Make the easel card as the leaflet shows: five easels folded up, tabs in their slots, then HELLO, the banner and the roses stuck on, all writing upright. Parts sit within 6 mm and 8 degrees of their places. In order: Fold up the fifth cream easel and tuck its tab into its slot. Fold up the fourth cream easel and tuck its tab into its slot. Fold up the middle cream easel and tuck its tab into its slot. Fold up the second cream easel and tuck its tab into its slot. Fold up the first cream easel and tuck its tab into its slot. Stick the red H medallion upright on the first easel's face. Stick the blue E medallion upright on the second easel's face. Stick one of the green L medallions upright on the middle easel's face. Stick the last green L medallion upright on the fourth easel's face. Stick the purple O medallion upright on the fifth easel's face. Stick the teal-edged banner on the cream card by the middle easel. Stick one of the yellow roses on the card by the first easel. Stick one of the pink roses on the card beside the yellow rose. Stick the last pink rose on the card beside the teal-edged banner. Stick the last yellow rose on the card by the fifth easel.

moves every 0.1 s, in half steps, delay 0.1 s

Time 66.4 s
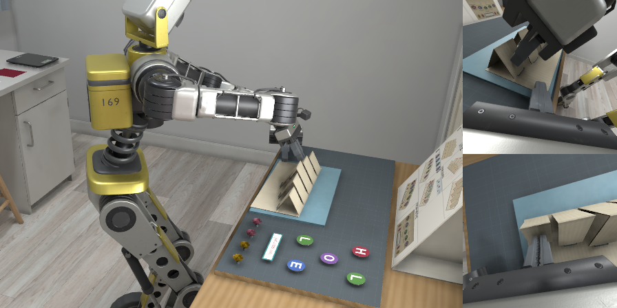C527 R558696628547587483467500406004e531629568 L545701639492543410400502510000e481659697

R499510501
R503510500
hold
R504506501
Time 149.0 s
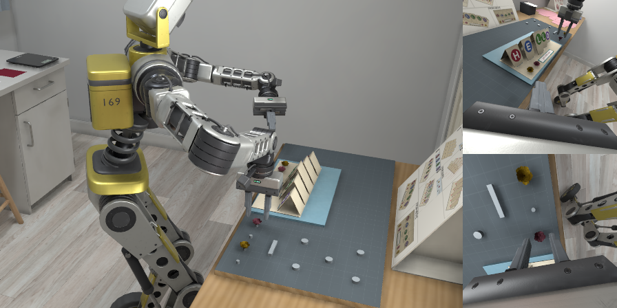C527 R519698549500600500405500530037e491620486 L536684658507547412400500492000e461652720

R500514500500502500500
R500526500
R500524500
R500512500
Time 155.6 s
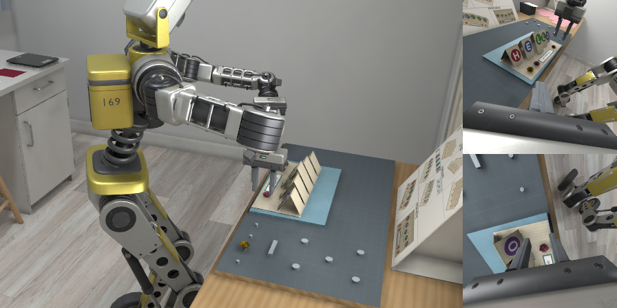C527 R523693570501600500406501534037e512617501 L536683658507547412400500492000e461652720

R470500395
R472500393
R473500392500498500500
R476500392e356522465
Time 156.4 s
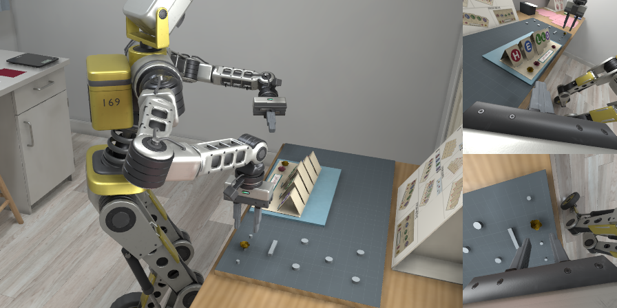C527 R511694525500600500405500531037e457624479 L535683658507547412400500492000e461653720

R498520496
hold
hold
hold
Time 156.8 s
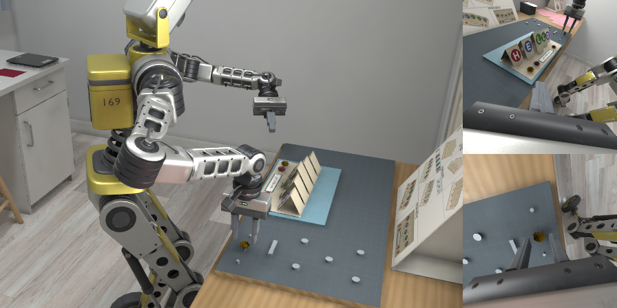C527 R510698522500600500405500531037e455624479 L536683658507547412400500492000e461652720

R503512500499498499500
R503524497
R503522497501498499500
R501512499
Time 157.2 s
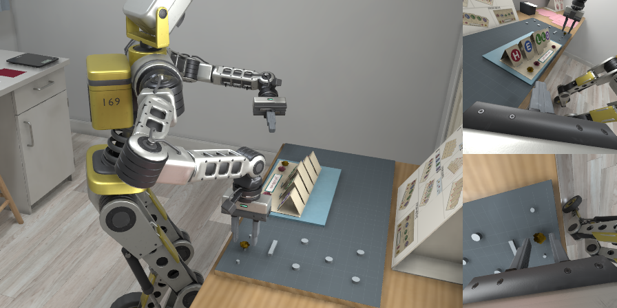C527 R510701522500600499405500530037e457624479 L536683658507547412400500492000e461652720

R500506500500500500500
hold
hold
hold
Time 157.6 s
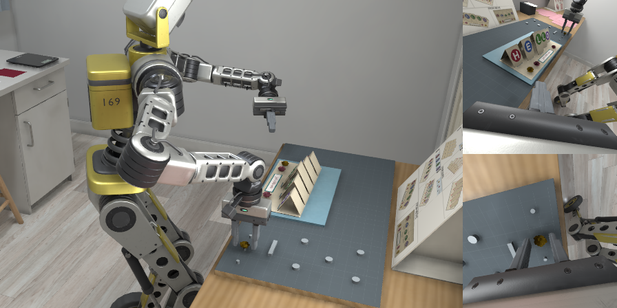C527 R511702522501600500405501530037e457623479 L536683658507547412400500492000e461652720

R500500500500500500482
hold
hold
hold
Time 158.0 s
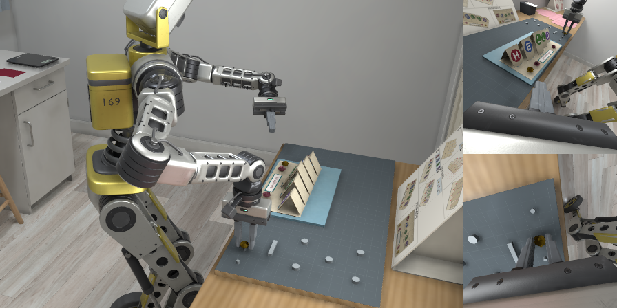C527 R510702522500600500405501530022e457623479 L536683658507547412400500492000e461652720

R500492500
R500476500
R502460513
R508448532
R516456559
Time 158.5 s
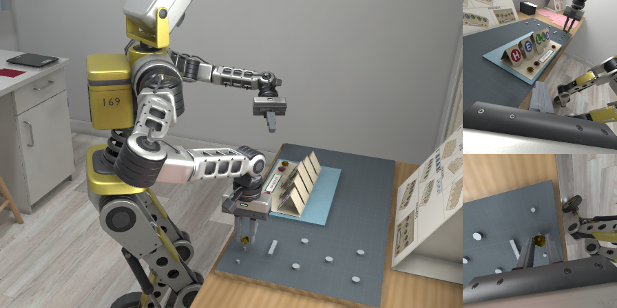C527 R511696524501600500405501530022e458623479 L535683658507547412400500492000e461652720

R522478587500502500500
R527498603
R527504608
R528504607
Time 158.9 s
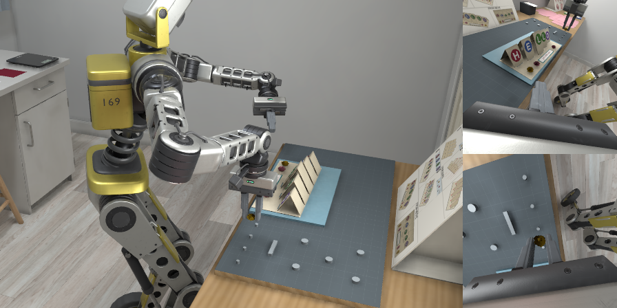C527 R516692542501600499405501531022e484620483 L536683658507547412400500492000e461652720

R528502607503502500500e633474572 Le500500500
R527504605
R527510600500502500500
R518526577
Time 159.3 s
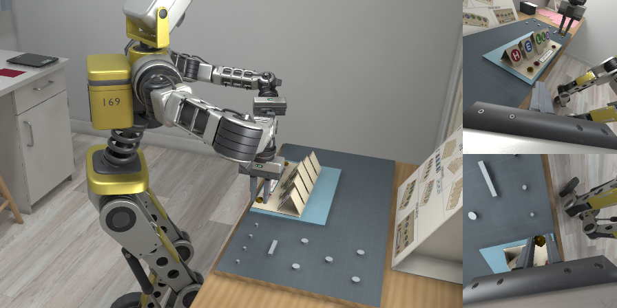C527 R522693563501600500405501532022e506616495 L536683658507547412400500492000e461652720

R511544541
R503544511
R500528500501500499500
R500512500
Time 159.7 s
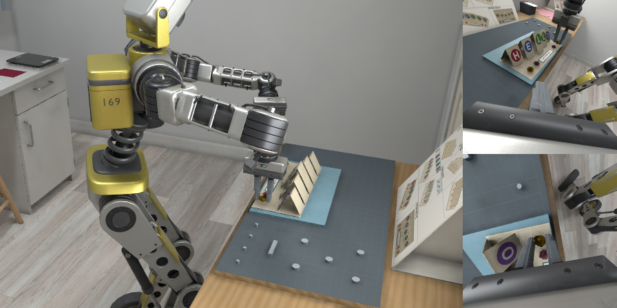C527 R524700573500600500405500532022e517619507 L536683658507547412400500492000e461652720

hold
hold
hold
R500500497500500500510
R500500500500500500509
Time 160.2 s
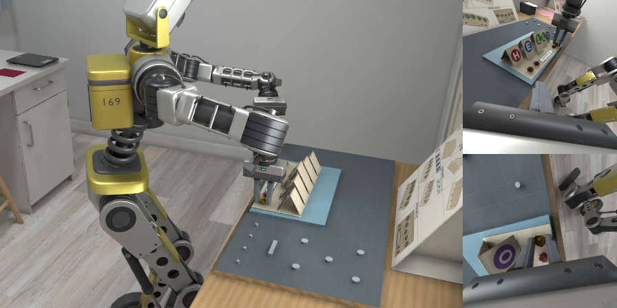C527 R524702573501600500405501532022e517619507 L536683658507547412400500492000e461652720

R500500500
hold
hold
hold
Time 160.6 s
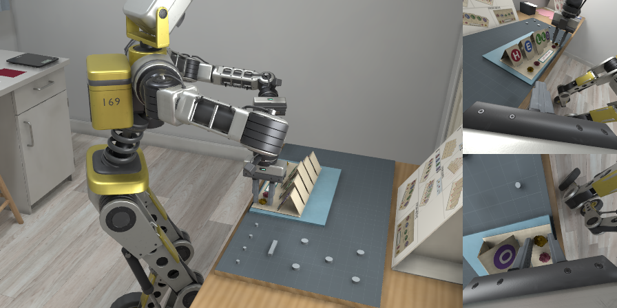C527 R524702573501600500405501532031e517619507 L536683658507547412400500492000e461652720

R500492500
R500480500
R500478500
R500488500
hold
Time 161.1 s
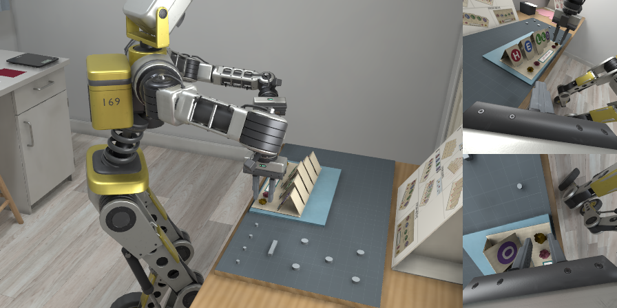C527 R524698573501600500405501532031e516618506 L535683658507547412400500492000e461652720

hold
R500500500500500500468
hold
hold
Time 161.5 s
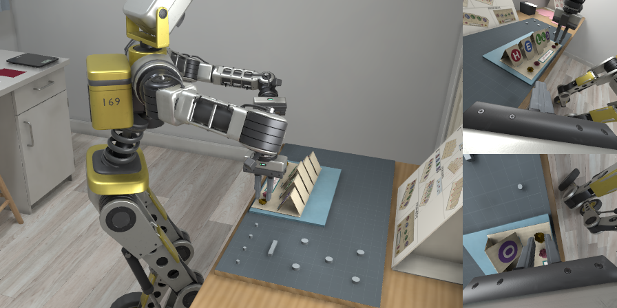C527 R524698573501600500405501532000e516618506 L536683658507547412400500492000e461652720

hold
hold
R500504500
R500508500
R500510500
